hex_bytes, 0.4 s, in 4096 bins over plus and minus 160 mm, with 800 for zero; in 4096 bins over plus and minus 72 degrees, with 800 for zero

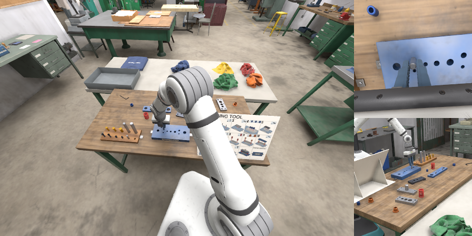R -99 692 473, 2 99 14, 100 -1 -9, 13. Base. Camera 766, 0 79 62, 100 0 0

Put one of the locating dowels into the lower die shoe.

8098067E48097D4800CE0800800800
